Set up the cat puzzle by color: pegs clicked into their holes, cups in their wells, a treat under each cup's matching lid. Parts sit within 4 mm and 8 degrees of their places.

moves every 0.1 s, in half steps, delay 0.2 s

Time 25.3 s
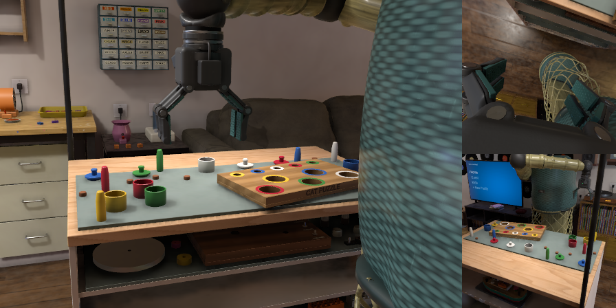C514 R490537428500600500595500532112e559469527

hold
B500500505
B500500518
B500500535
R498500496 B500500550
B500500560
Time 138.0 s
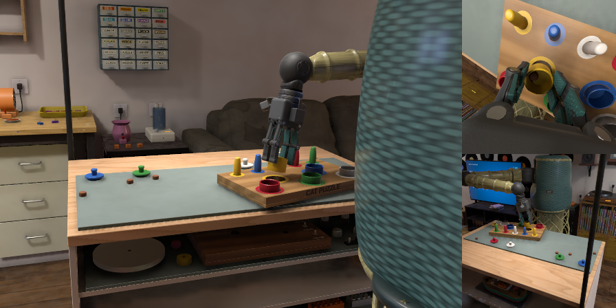C514 R534569531485597483580522555047e658504576

R495498494516500485500
R494498495516500485500e446486509
R494498495515500486500e446490506
R495500494510500493500
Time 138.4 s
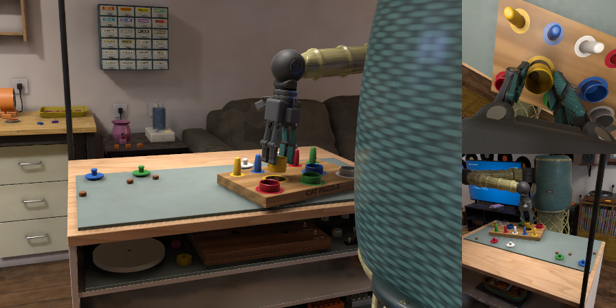C514 R533569530495600494582508557047e650500577

R498500497505500496500
R500496500
hold
hold
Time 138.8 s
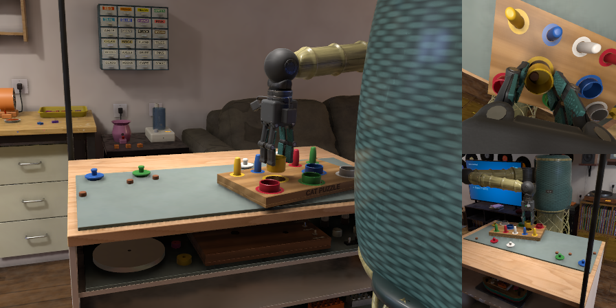C514 R532568530500600500582500557047e642499578

hold
R502500503492500506500
R505500504484500515500
R506500505482500519500
R506500505482500519500
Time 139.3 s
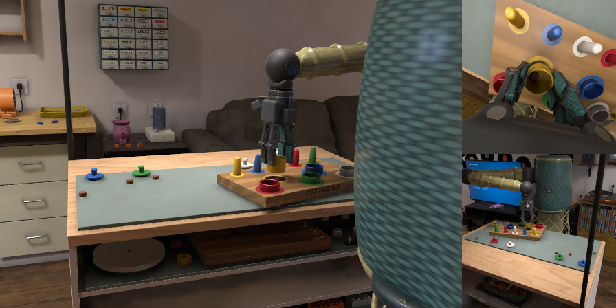C514 R533569530497600496582505557047e644499578

R504502505484500515500
R504502505487500513500
R502500503492500509500
R503500500497500502500
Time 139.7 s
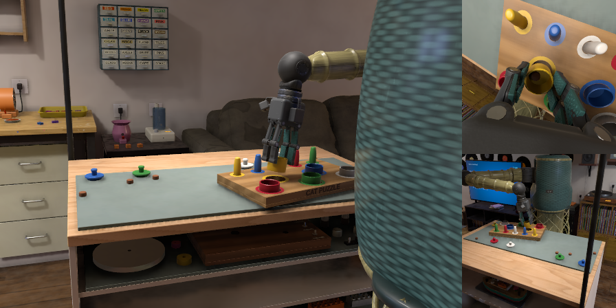C514 R534569531484597483580522555047e657504576

R498498497505500494500
R494498495513500487500
R492498493516500485500
R495498494518500484500e445484510
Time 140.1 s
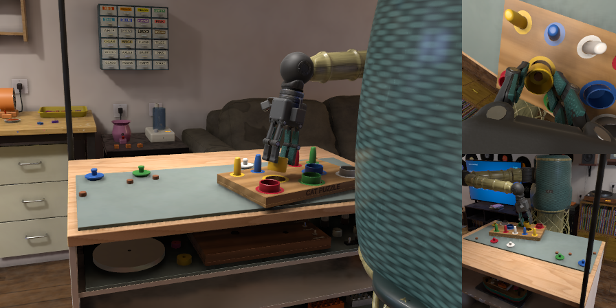C514 R534569531485597483580522555047e659504575

R495498494519500483500e439486509
R494498492518500484500
R495498494510500490500
hold
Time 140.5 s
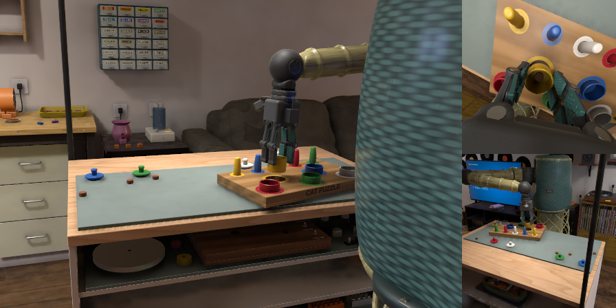C514 R533569530497600497582504557047e647500578

R500500500
hold
hold
hold
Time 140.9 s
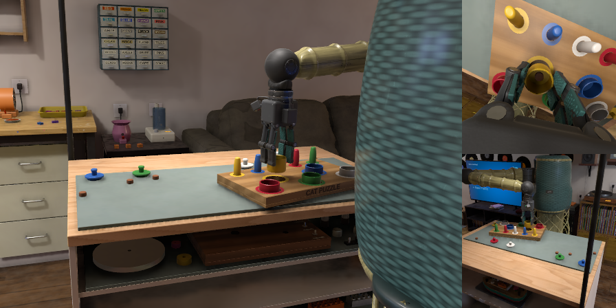C514 R533568530500600500582501557047e642499578

R499514498
R500528500
R500530500
R502524499
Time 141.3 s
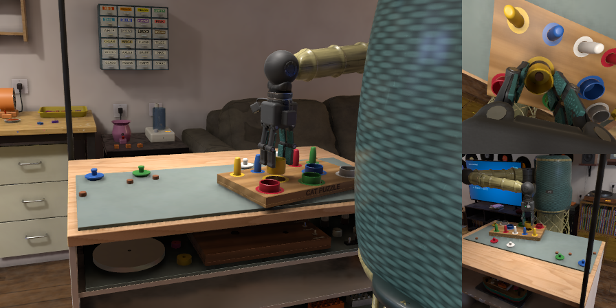C514 R532571530500600500582500557047e642499578

R502522499
R500522500
R498520501
R499514498
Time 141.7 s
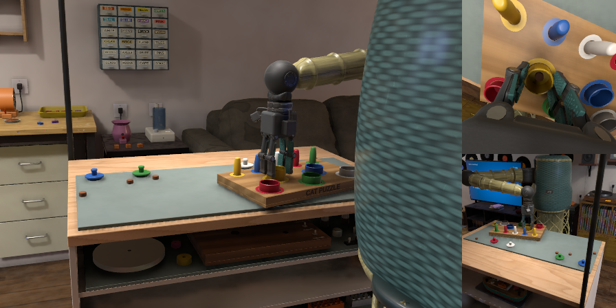C514 R533576530500600500582501557047e642502578

R499508498
hold
hold
R499504498500500500519
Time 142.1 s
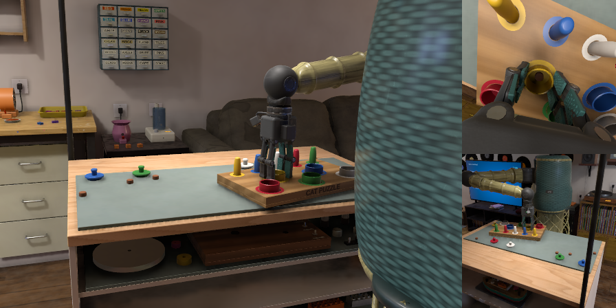C514 R533579530500600500582500557047e641503578

hold
hold
R500500500
hold
hold
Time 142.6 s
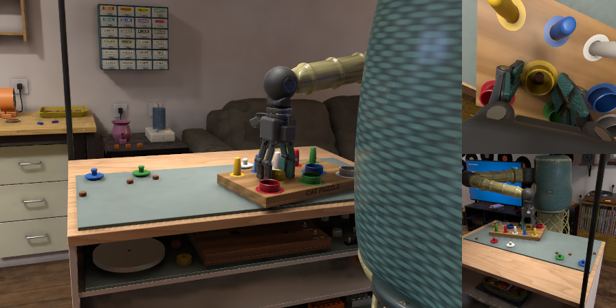C514 R532579530500600500582500557066e641503578

R500488500
R499466498e506490501
R486442501e493480500
R466426506e473464501
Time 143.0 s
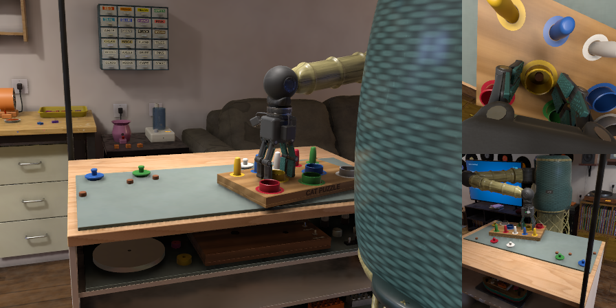C514 R533578530500600500582500557066e641503578

R440434511500500500468e451468502
R415456515e423476501
R402484517e413492501
R396496519e408498498
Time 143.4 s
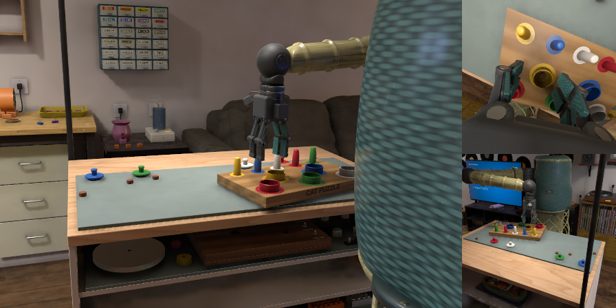C514 R525564531499600500582501557066e636497578

R396500519e407500493
R398500518e406502489
R395500518e409502487
R395502518e405502482
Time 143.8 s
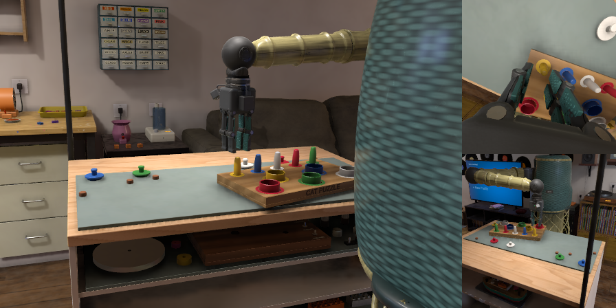C514 R503562535500600499582500557034e616495578

R395504518e409508479
R396508519
R399518520
R402528517
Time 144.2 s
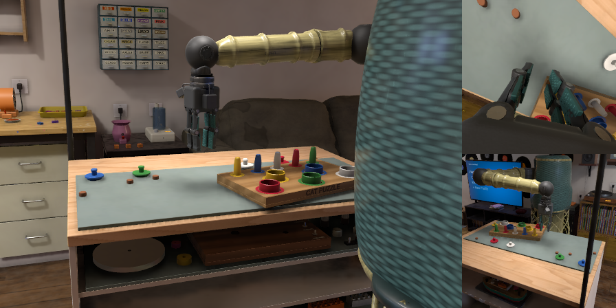C514 R480562539500600499582500557034e595496574

R413544514
R431562512
R455564510
R479552506
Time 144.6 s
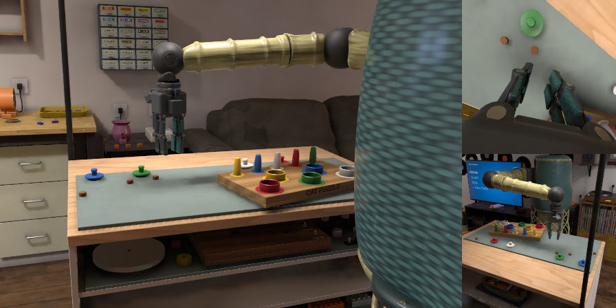C514 R459568543500600499582500557034e576500568

R494532502
R502514499
hold
hold
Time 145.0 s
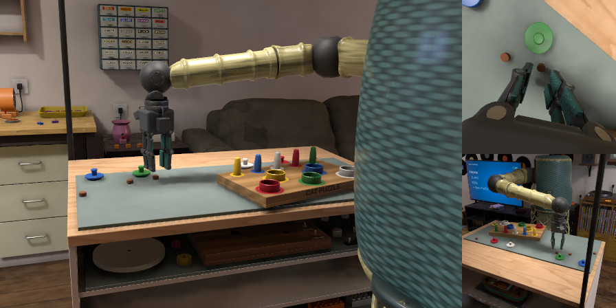C514 R452579544500600499582501557034e570505565

hold
R500510500
R501522502
R501528502e500524500
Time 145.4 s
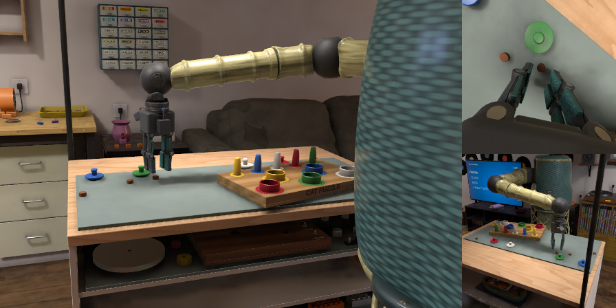C514 R452580544499600500582501557034e570505565

R501526502e500520500
R500518500
R499508498
hold
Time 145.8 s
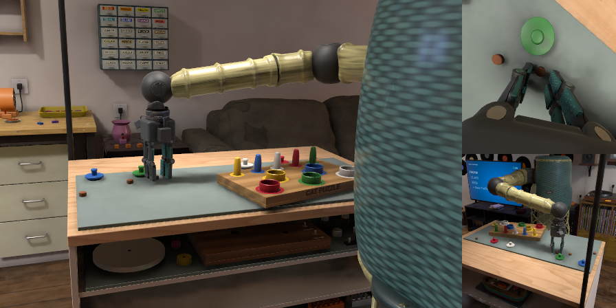C514 R453586545499600500582501557034e570509565

hold
R500500500500500500480
hold
hold
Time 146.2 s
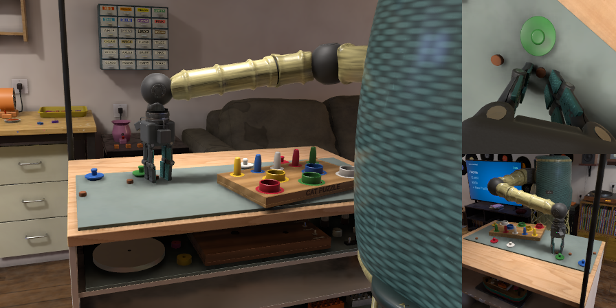C514 R452586545499600500582501557034e570510565

hold
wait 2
R500478497
R506456495
R525436486
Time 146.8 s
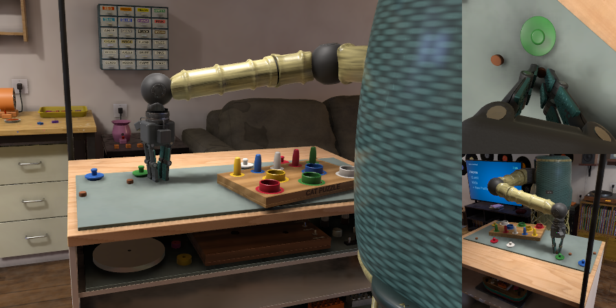C514 R453586544499600500582501557017e570510565

R545428476
R563438467e550470522
R577458459
R585476453
